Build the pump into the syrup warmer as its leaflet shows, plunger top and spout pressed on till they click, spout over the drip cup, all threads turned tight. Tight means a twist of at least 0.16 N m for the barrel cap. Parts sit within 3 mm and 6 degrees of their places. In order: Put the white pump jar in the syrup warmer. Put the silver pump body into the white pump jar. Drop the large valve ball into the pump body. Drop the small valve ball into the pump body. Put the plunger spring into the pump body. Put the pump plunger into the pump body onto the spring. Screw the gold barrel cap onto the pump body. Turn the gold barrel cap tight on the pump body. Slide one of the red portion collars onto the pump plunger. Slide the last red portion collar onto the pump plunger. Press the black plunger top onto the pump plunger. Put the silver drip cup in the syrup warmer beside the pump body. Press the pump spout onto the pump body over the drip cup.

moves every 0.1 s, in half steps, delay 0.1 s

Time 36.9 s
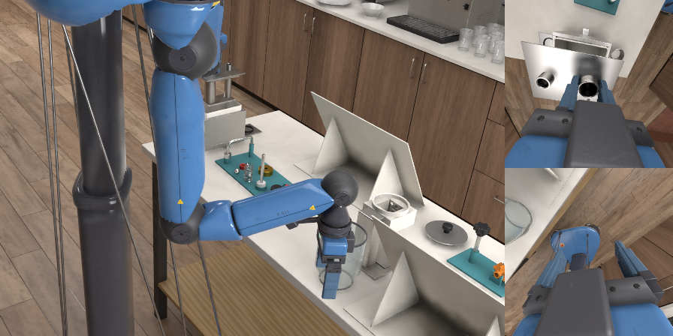C530 R551723520500600500502500400094e474686518 L475703765500600500419501441038e473662687

L501534498
L501544498
L501552498
L501554498500500500500
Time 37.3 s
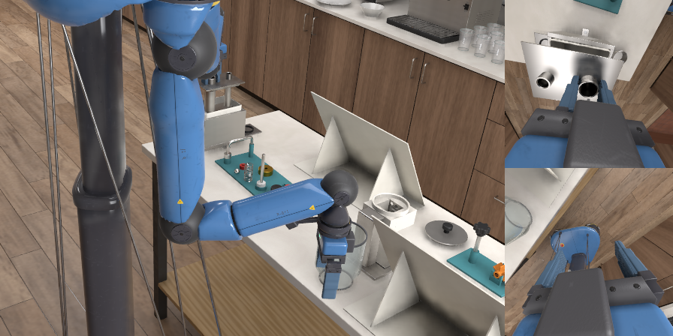C530 R551723520500600500502500400094e474686518 L475713765500600500419500441038e473664686

L501554498
L501550498
L499542497
L498532499
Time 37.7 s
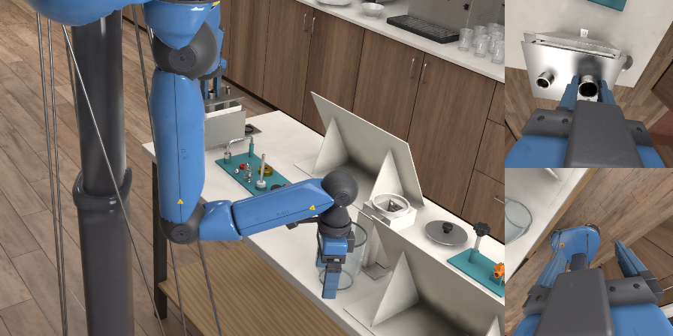C530 R551723520500600500502500400094e474686518 L475726765500600500419500441038e473664685

L500522500
L501516498501500498512
L501506498
hold
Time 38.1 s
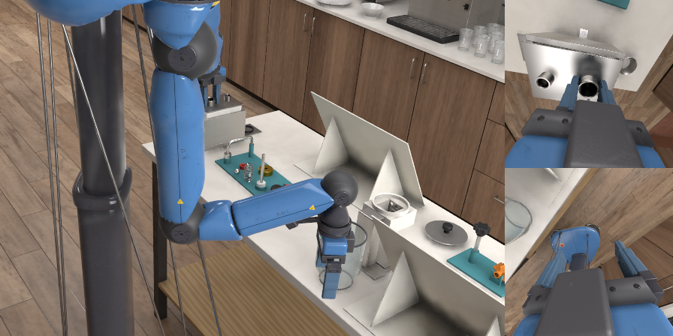C530 R551723520500600500502500400094e474686518 L475732765500600500419500441038e473664686

L500496500
L501498498500500500500
hold
hold
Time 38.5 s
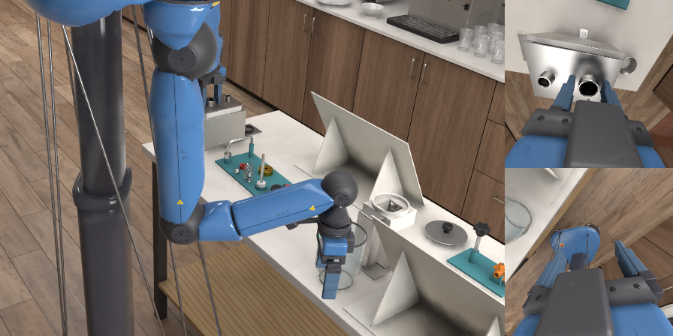C530 R551723520500600500502500400094e474686518 L475731765500600500419500441050e473664686

hold
hold
hold
L498500499
hold
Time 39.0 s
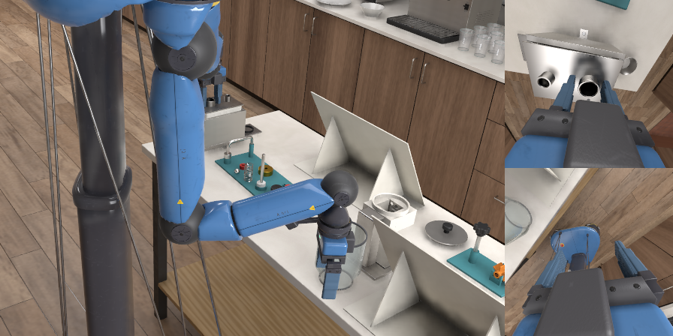C530 R551723520500600500502500400094e474686518 L475731765500600500419500441050e473664686

hold
L500500500
hold
L500496500
L500482500
L501466496500500500485
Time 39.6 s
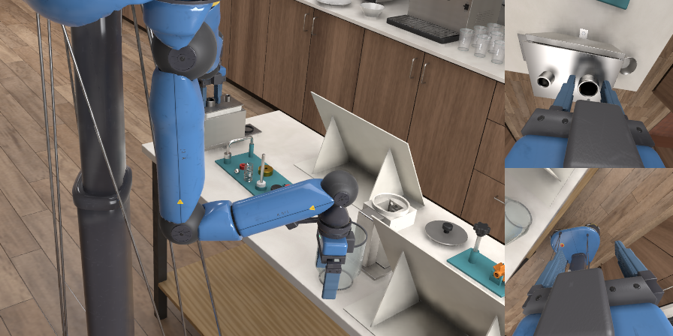C530 R551723520500600500502500400094e474686518 L475731765500600500419500441050e473664686

L506462483
L515470465500504500500
L528492442500514500500
L538510422498520499500
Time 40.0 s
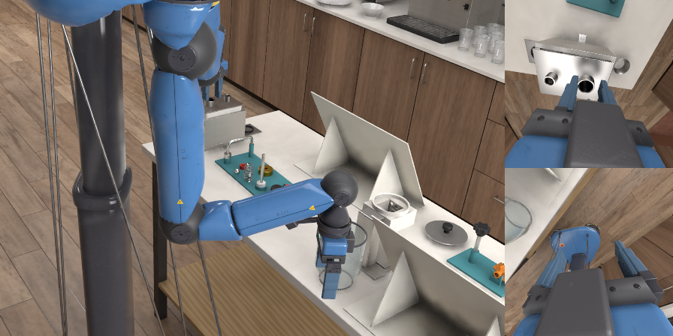C530 R551723520500600500502500400094e474686518 L477724760500600501418500443035e474667681

L542524411498522499500
L543530409500522500500
L542536411500520500500
L541540415498520499500
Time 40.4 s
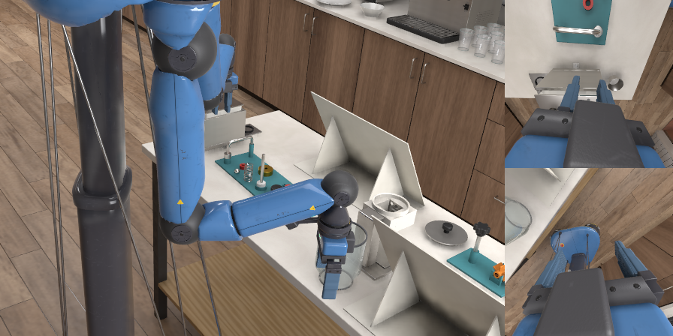C530 R551723520500600500502500400094e474686518 L487729740500600501409500458035e476678664

L541544415498520499500
L540546417500520500500
L539550419500518500500
L538552420498518499500
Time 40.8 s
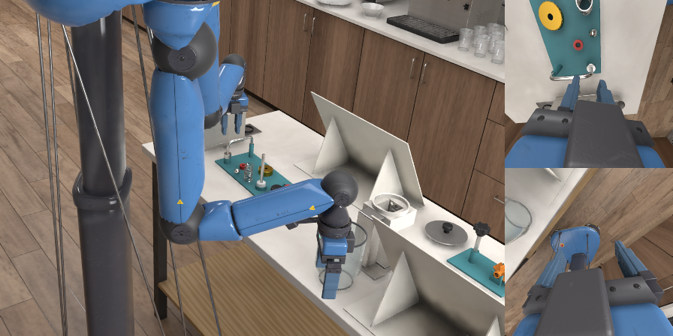C530 R551723520500600500502500400094e474686518 L496739722500600500404500472035e476684646

L533556429498518499500
L529556440500514500500
L519550460501508498500
L510540480
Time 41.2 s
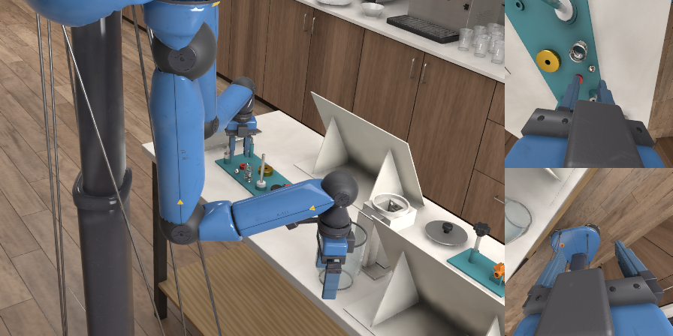C530 R551723520500600500502500400094e474686518 L503752707500600500401500484035e474686634

L503522493
hold
hold
hold
L497506501
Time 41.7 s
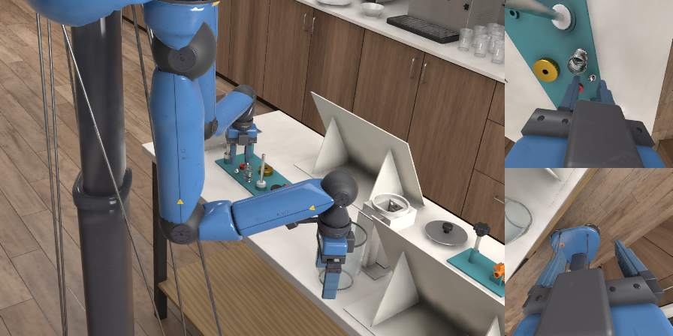C530 R551723520500600500502500400094e474686518 L503756705500600500401500484035e474686632

L493514502
L491516501
L494518500
L496522500
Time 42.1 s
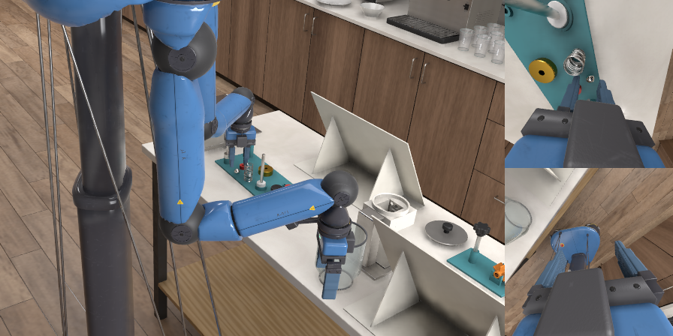C530 R551723520500600500502500400094e474686518 L502759705501600500401501484035e474686632

L497524501
L500522500
L500520500
L500512500
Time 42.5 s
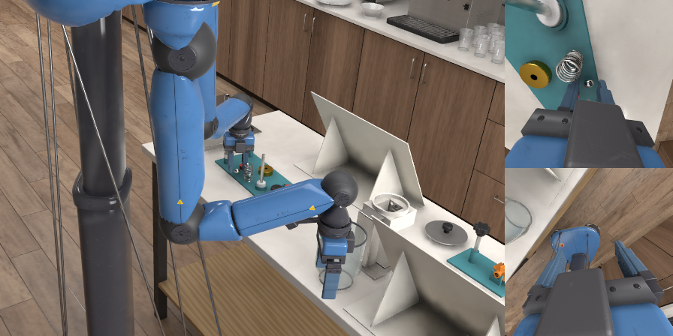C530 R551723520500600500502500400094e474686518 L502763706501600500401500484035e474686633

hold
hold
L500498500499500502465
hold
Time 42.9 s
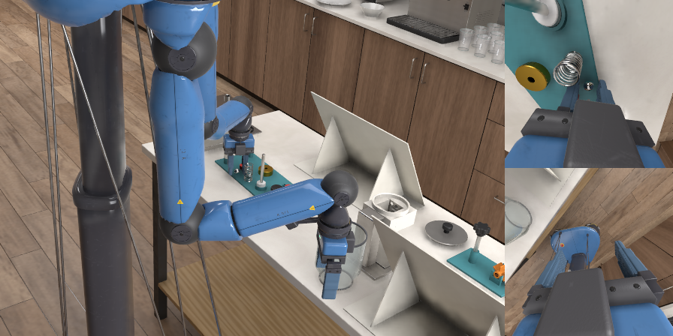C530 R551723520500600500502500400094e474686518 L502765706500600500401500484035e474686633

L500500500
hold
hold
hold
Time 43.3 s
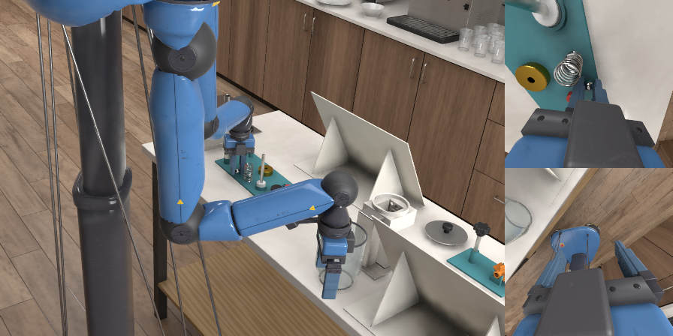C530 R551723520500600500502500400094e474686518 L502765706500600500401500484017e474686634

hold
hold
L500482500
L499460502
L496436509
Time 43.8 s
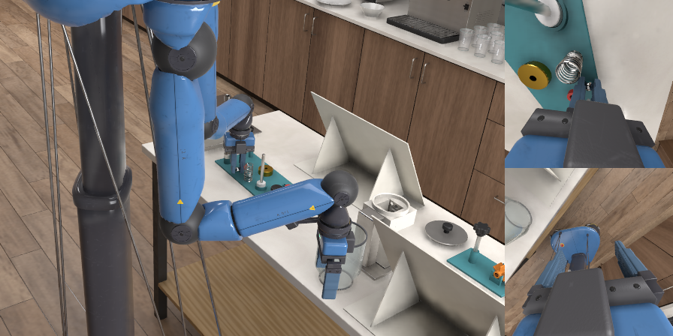C530 R551723520500600500502500400094e474686518 L502761706500600500401500484016e474686633

L492422516
L486426525500490500500
L482436536500478500500
L478444552498470499500
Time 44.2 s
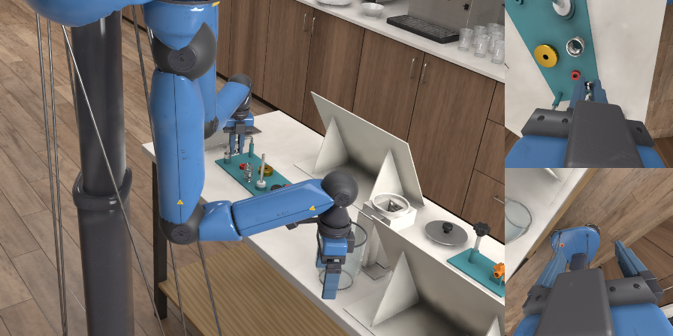C530 R551723520500600500502500400094e474686518 L500746710500600500402500479016e474686633

L473450565498466499500
L469452570500464500500
L467454571499464502500
L467458571499464502500
